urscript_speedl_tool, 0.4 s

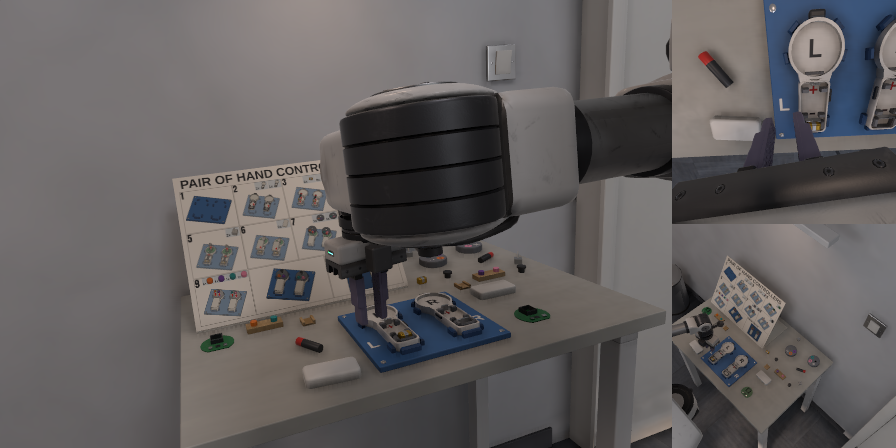R 25 295 640, 1 100 0, 88 -1 48, 24. Base. Camera 361, -2 23 97, 100 9 0

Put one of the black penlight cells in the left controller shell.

speedl(in_tool([0.149, -0.144, 0.033, -0.01, 0.00, -0.74]), a=5)
rq_move(193)
set_base([0.000, 0.000, 0.000])
